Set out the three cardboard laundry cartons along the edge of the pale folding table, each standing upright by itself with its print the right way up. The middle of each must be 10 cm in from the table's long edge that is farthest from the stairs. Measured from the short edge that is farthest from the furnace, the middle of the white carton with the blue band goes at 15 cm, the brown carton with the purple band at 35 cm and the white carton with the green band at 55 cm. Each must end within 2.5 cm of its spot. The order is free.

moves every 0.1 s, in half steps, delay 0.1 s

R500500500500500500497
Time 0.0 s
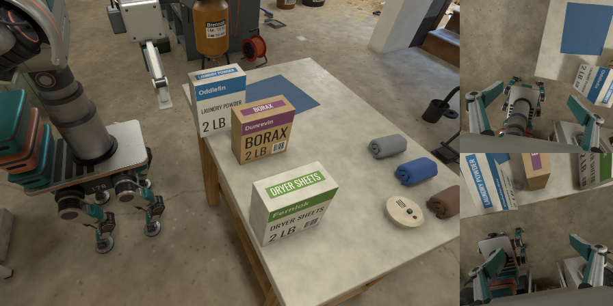C548 R463577367500600500537500407144e409512302 L461565472500600500538500407144e406511535

R505502509501500498500 L496500509
R512504523502500496491 L490500524
R526510546504500491500 L480500552
R542514570506500485492 L470500579
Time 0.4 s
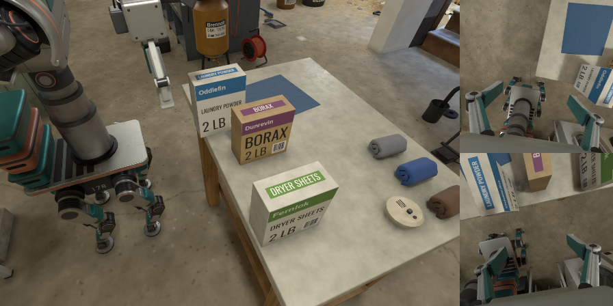C548 R464578369501600501537500407135e410511303 L460565474500600500538500407144e406511537

R552518590509500480500 L463500595
R560520602510500476492 L462500597
R564520608512498472500e566480548 L466500583
R565520611513498471495e565478552 L473500562
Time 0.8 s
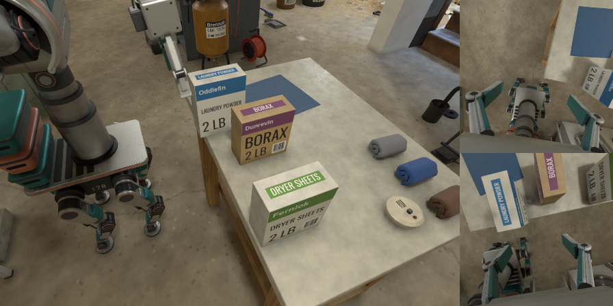C548 R472581383512599504537499407118e418508308 L455565489501600500538499407144e400510550

R561520605512498472500e559478554 L483500540
R556518596513500475500
R546514579511498479497
R536510559510498482500
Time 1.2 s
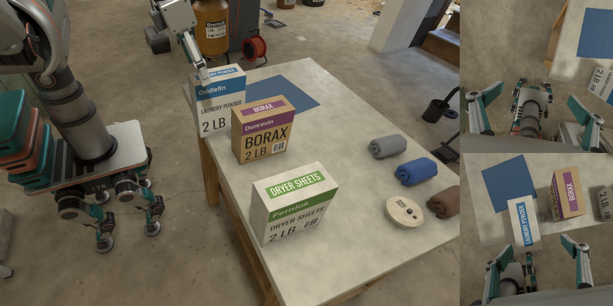C548 R482584400525596509537499407110e428503318 L452565495500600500538500407144e395510557

R524506536507500488500
hold
R505500509 L500500500
hold
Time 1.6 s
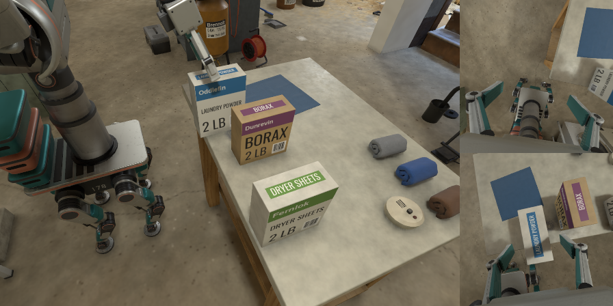C548 R485585406531594512537500407110e432501323 L452565495500600500538500407144e395510557

hold
R500500500
R500504500
R504522502
R507542503
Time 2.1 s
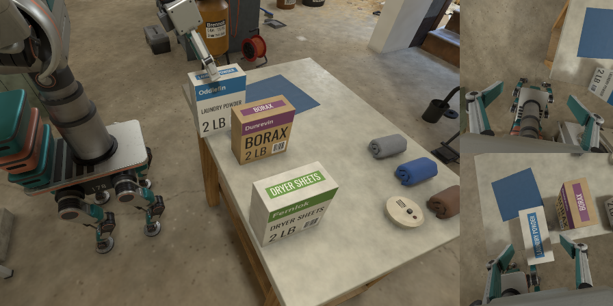C548 R485585406532594513537500407110e432501323 L452565495500600500538500407144e395510557

R511566505
R513576506500500500492e540524513
R511570505
R509554504501500498482
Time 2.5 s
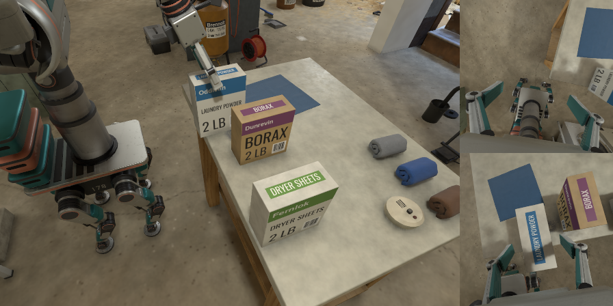C548 R487594407531594513537500407110e437503325 L452565495500600500538500407144e395510557

R506536502
R502522501500500500474
hold
hold
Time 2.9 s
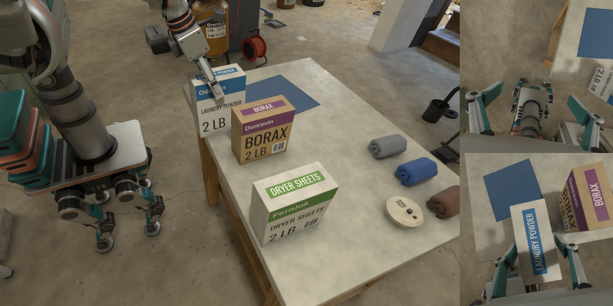C548 R488601407532594513537500407078e440506326 L452565495500600500538500407144e395510557

R500500500
R500494500
R499478502
R499454502
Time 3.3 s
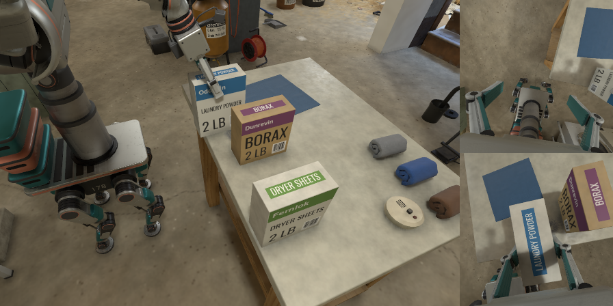C548 R488601407532594512537500407069e440506326 L452565496500600500538500407144e395510557

R501424503
R501412503e464478487
R498426499e472486488
Re482494490
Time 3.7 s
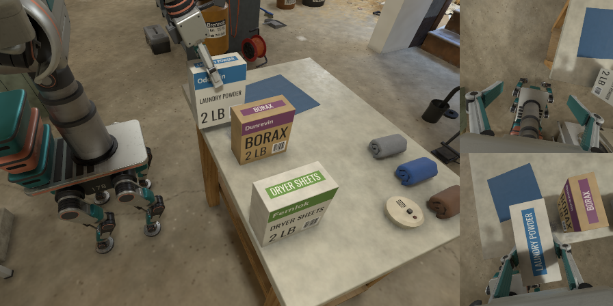C548 R488591407531594512537500407069e437503326 L452565496500600500538500407144e395510557

R500478500
hold
hold
R498494504
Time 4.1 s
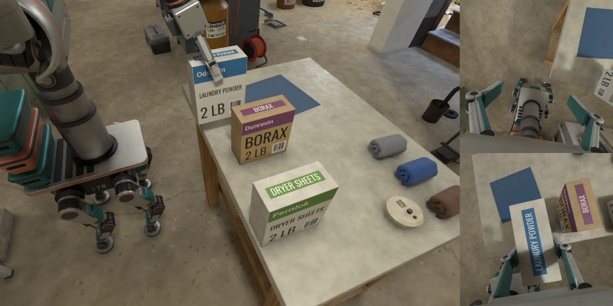C548 R488588407531594512537500407069e435502325 L452565495500600500538500407144e395510557

R498494514
R495494531501500498500
R493492556
R492492579e533474569
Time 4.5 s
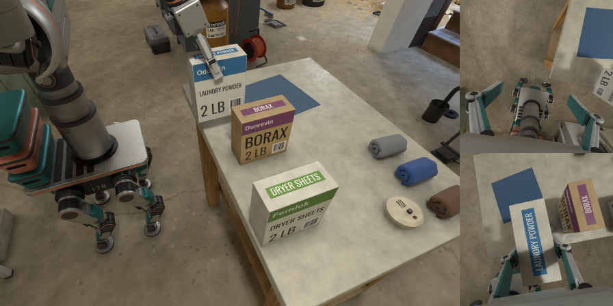C548 R488588410531594513537500407069e436501327 L452565495500600500538500407144e395510557

R489492602e551488579
R489494617e567508586
R487504621e573520588
R488514614503498499500e573532584
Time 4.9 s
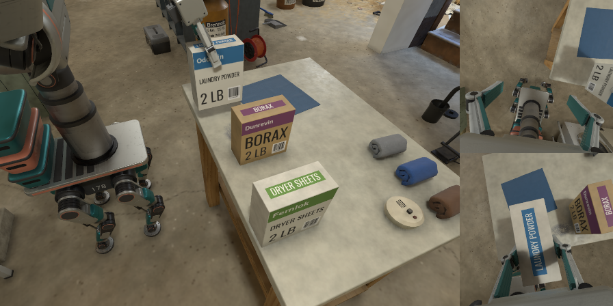C548 R487587426531594512537499407069e443498340 L452565495500600500538500407144e395510557

R488532593e570546570
R490546568e565560550
R493554541e556564526
R498554519e542556514
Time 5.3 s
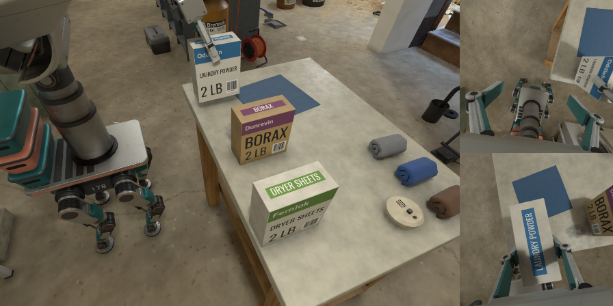C548 R485593441532594512538499407069e455504352 L452565496500600500538500407144e395510557

R499544506
R497532501
R498516499
hold
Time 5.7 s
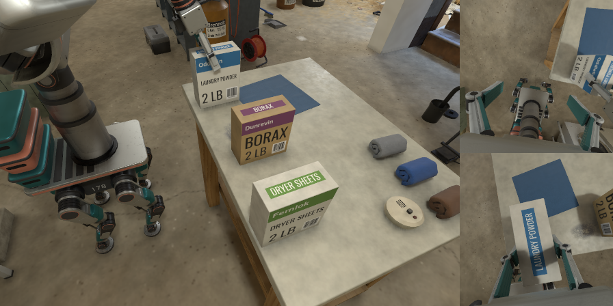C548 R485601443532594513538500407069e460511354 L452565495500600500538500407144e395510557

hold
hold
R500504500500500500533
hold
R500502500
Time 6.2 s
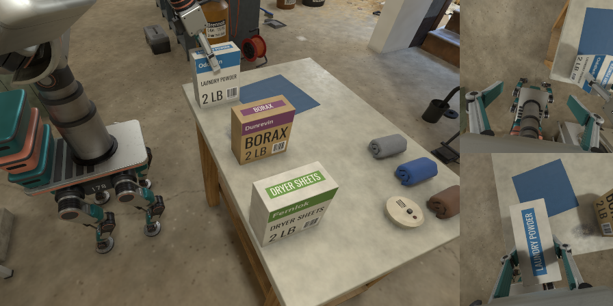C548 R485601443532594513538500407070e461511355 L452565496500600500538500407144e395510557

R501496498
R500478500
R501456498
R504424491499500502500e476472481
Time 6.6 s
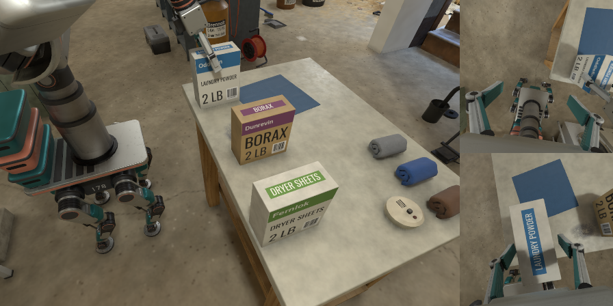C548 R485600443532594513538500407102e460511355 L452565495500600500538500407144e395510557

R511406479498500504500e470472469
R529418447497500507500e472492440
R545448415495500511503e476514424
R561480389494500515500e483538414
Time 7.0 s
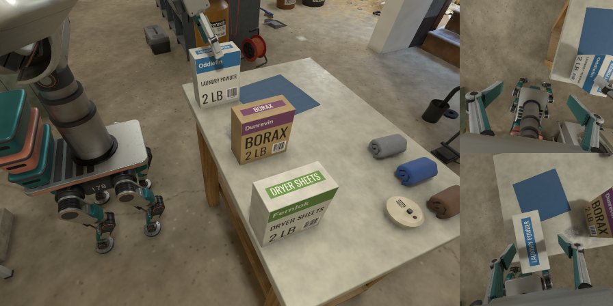C548 R487587438530595512538500407102e456507350 L452565496500600500538500407144e395510557

R566502378493500517503e486546417
R567514376492500518500e488548427
R567518376491500520500e491548440
R567520374491500520500e493544451
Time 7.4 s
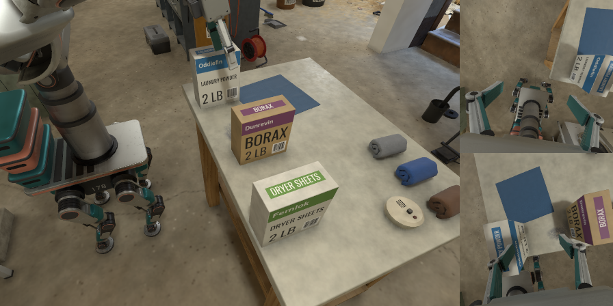C548 R498586419521597509538500408106e454514336 L452565496500600500538500407144e395510557

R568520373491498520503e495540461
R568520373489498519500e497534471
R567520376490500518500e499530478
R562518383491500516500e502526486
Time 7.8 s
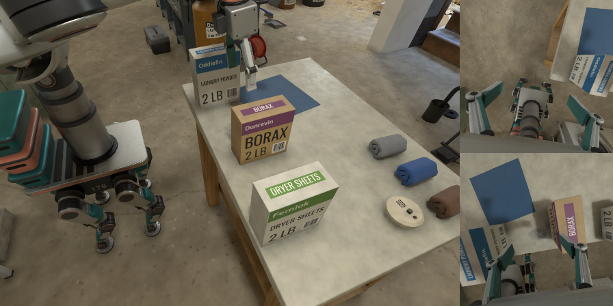C548 R509589398509599505539501408109e453521328 L452565495500600500538500407144e395510557

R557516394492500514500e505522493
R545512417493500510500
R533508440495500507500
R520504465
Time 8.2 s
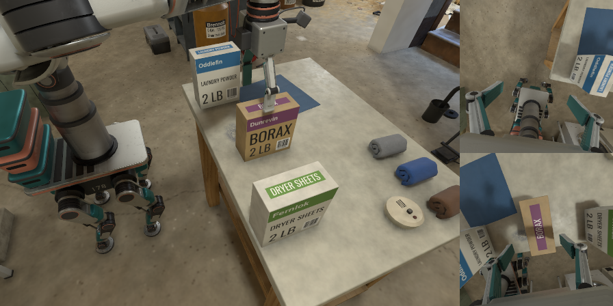C548 R518592382501600501539501408109e453525327 L452565495500600500538500407144e395510557

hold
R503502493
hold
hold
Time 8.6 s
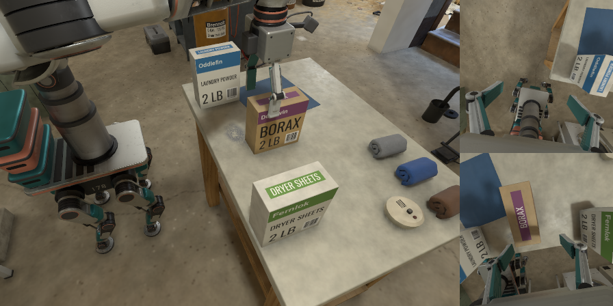C548 R520592379500600500539500408109e453525327 L452565495500600500538500407144e395510557

hold
R512500512
R526500525500502500500
R547500542
R562504557500504500500
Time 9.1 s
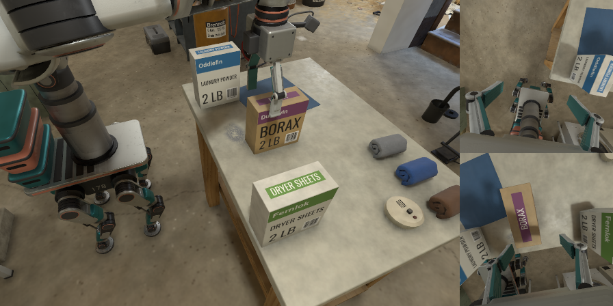C548 R521592380500600500539500408109e455525329 L452565495500600500538500407144e395510557

R564526558
R555552550e544522565
R535570530e532536536
R518572514501502498493
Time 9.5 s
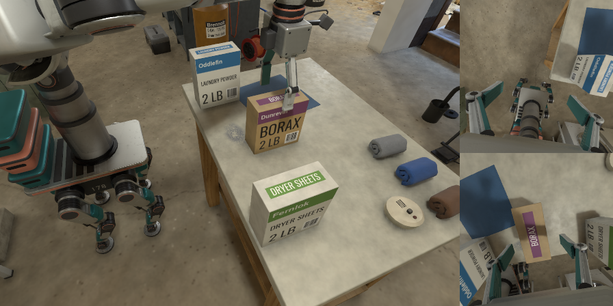C548 R531596389499600500537500407109e462525341 L452565496500600500538500407144e395510557

R507562505
R502546501501500498483
R500530500
R500520500500500500473
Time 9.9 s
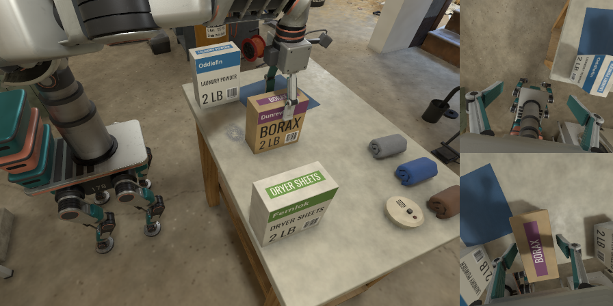C548 R533606391500600500537500407092e465530343 L452565496500600500538500407144e395510557

hold
R500504500
hold
R500496500
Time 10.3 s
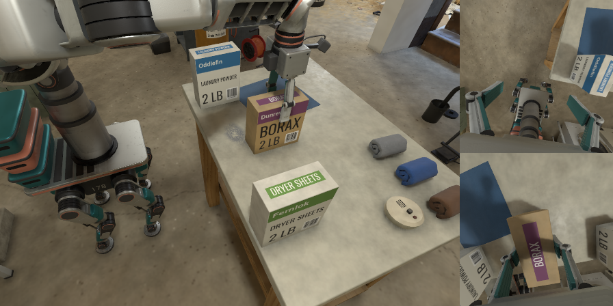C548 R533608391500600500537500407069e465531343 L452565495500600500538500407144e395510557

R500480500
R500458500
R500428500
R499408502
R499420502
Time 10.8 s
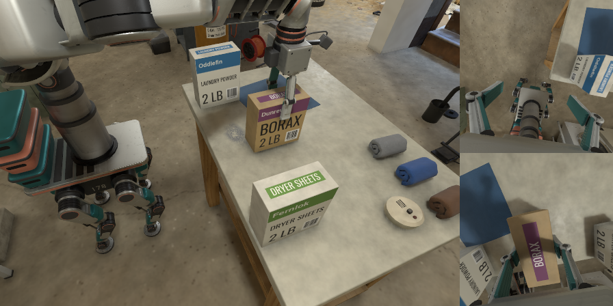C548 R533604390499600500537500407068e464529343 L452565495500600500538500407144e395510557

hold
hold
hold
hold
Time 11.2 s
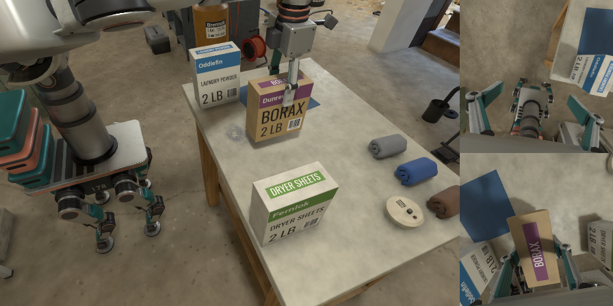C548 R533595390500600500536500407068e463525344 L452565495500600500538500407144e395510557

hold
hold
R485494504e497504488
R467492510e488498477
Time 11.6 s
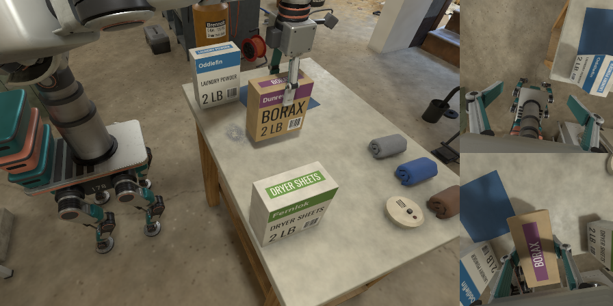C548 R533595391500600500536500407068e463524344 L452565495500600500538500407144e395510557

R441490516
R418492523
R399500528
R391510529501498503500
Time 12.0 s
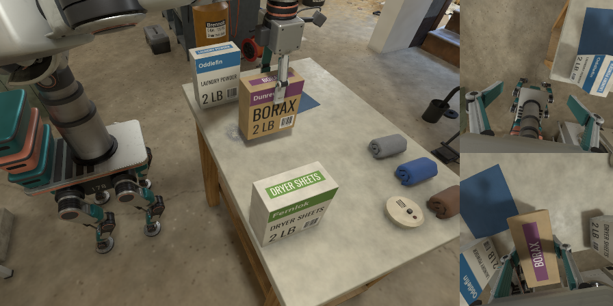C548 R526595393500600500536500407068e460523339 L452565495500600500538500407144e395510557

R404528526
R424544519501498503500e489518469
R451554512e500526480
R473554506e505526489
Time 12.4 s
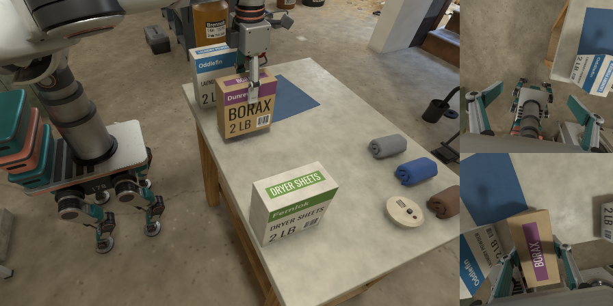C548 R510599397500600500537500407068e456523333 L452565495500600500538500407144e395510557

R488544502
R495532502
R497518501
hold
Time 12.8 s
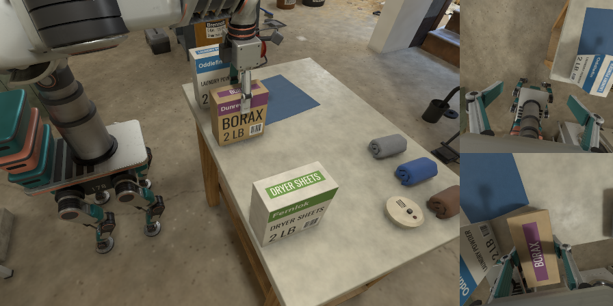C548 R507607398500600500537500407068e457527331 L452565495500600500538500407144e395510557

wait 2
R501504498500500500533
hold
R501502498
R501498498
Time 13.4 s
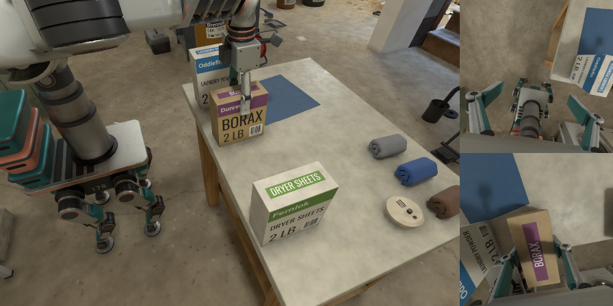C548 R507608398500600500537500407069e457527332 L452565496500600500538500407144e395510557

R501482498
R501460498
R503424493
R503402482500500500525
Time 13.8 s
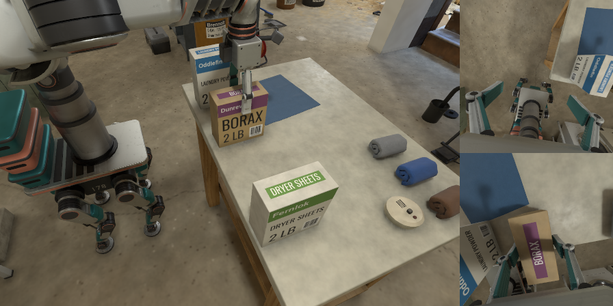C548 R507605397500600500537500407089e457526331 L452565495500600500538500407144e395510557

R514414447e473482473
R527436413e469504456
R535466384
R538484373
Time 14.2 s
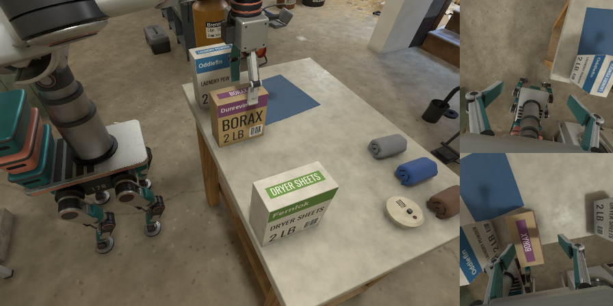C548 R510592388500600500537500407103e453522328 L452565496500600500538500407144e395510557

R539496369
R538502366498500499504e474534454
R541504365e480536461
R541506365498498499505e480534465
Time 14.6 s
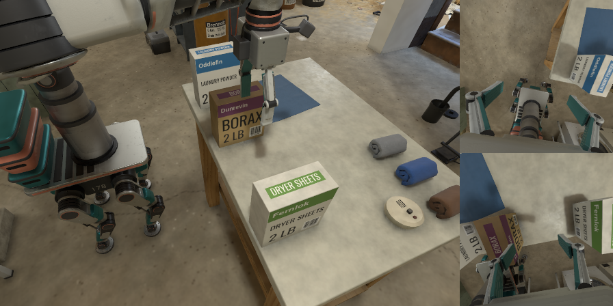C548 R517591367500600501538501407104e448527319 L452565496500600500538500407144e395510557

R540506367e485528474
R538504366e491524481
R538504366e495520487
R538504366e501516494
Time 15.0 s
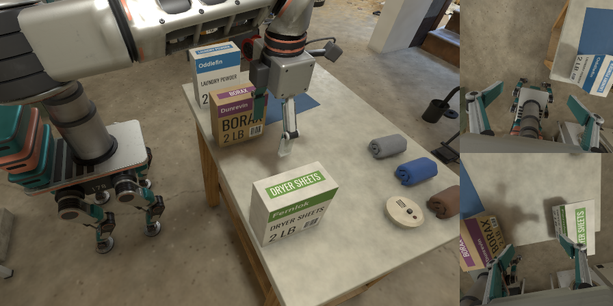C548 R523591346500600501538501408108e445532314 L452565495500600500538500407144e395510557

R536504376498502499503e504514500
R533504388498502499503
R527504413
R521502437498500499500
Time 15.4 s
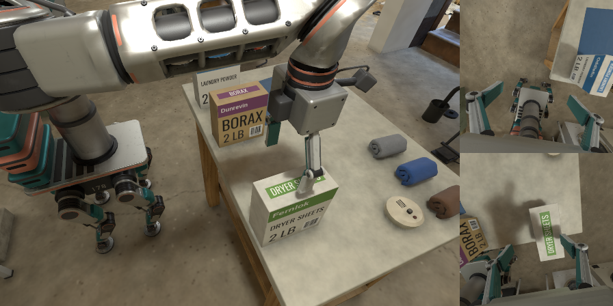C548 R529592326499600501538501407111e446535314 L452565495500600500538500407144e395510557

R511500464
hold
hold
hold
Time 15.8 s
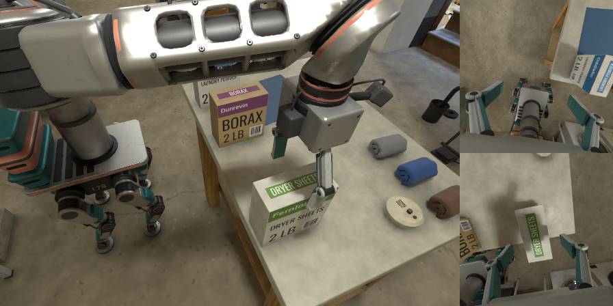C548 R531592320500600500538501407111e447535315 L452565495500600500538500407144e395510557

hold
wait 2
R504520502
R507540505
R510564507
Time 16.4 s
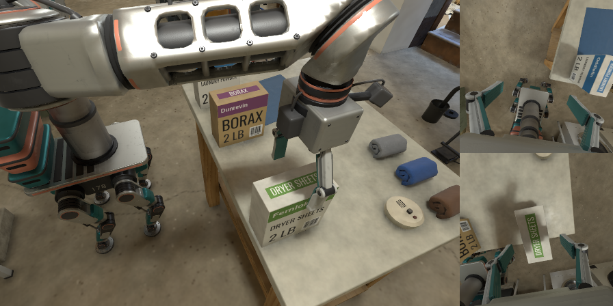C548 R531594320500600500538500407111e447535315 L452565495500600500538500407144e395510557

R512576507500502500491
R512570507
R508556506500500500481
R505536504
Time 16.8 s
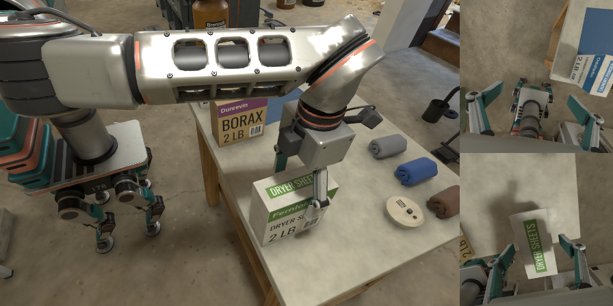C548 R533605321499600500537500407095e449538316 L452565495500600500538500407144e395510557

R504522502501500498474
hold
hold
R500500500
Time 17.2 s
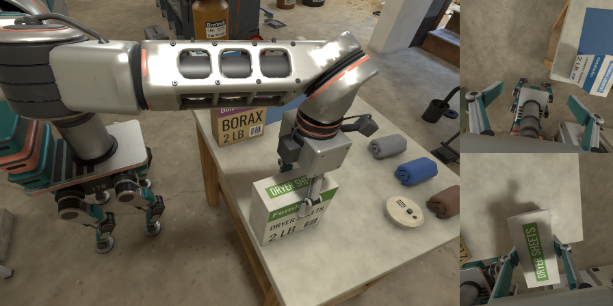C548 R534608321500600500537500407069e450539316 L452565495500600500538500407144e395510557

R500496500
R500480500
R500458500
R501428503e499478506
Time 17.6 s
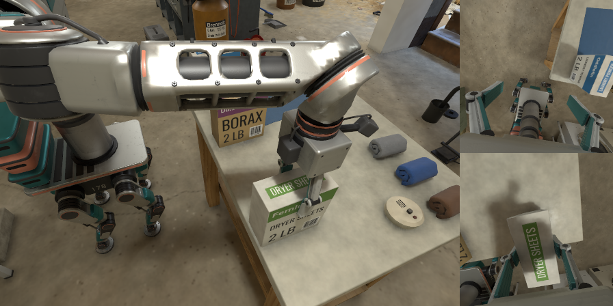C548 R534608321500600500537500407069e449539316 L452565495500600500538500407144e395510557

R500410504e502474510
R500420504
hold
hold
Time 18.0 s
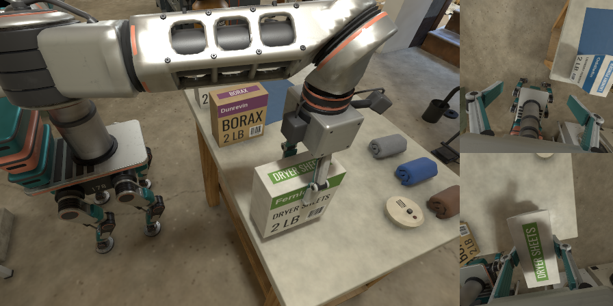C548 R534596321500600500537500407069e449536317 L452565495500600500538500407144e395510557

hold
hold
hold
hold
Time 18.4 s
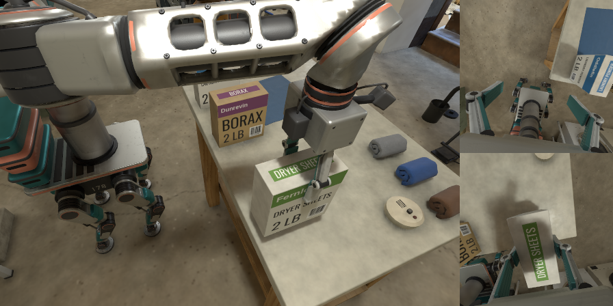C548 R534595321500600500537500407069e449535317 L452565495500600500538500407144e395510557

R495494515
R489492535
R482490566
R476490592
R469496611
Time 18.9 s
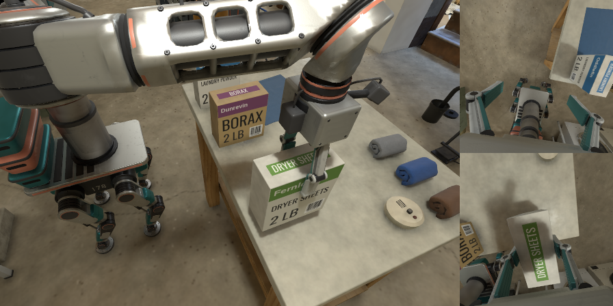C548 R533595326500600500537500407069e449535317 L452565495500600500538500407144e395510557

R468506619e501492503
R471524607
R475542587
R482554556
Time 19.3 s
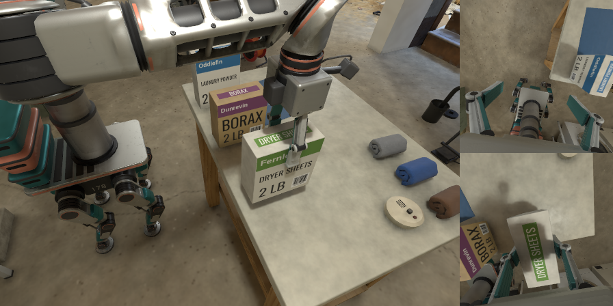C548 R528596344501600500537499407069e448533316 L452565495500600500538500407144e395510557

R489558530
R494548513
R498536506
R499518502
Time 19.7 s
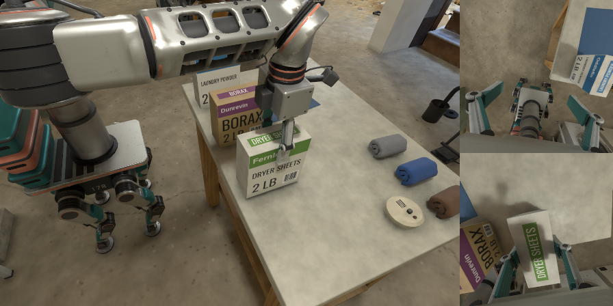C548 R526606351500600500537500407069e449536316 L452565495500600500538500407144e395510557

hold
hold
hold
R498504499500498500533
hold
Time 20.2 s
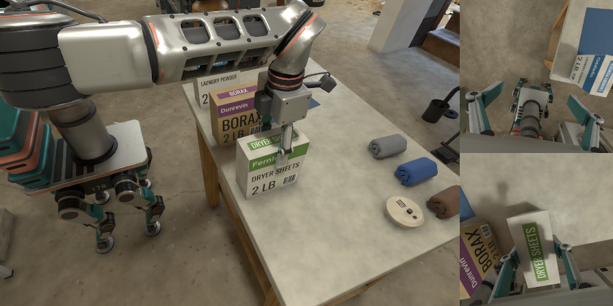C548 R526608351500600500537500407069e449536317 L452565495500600500538500407144e395510557

R498502499
R500496500500500500500
R500478500
R500454500
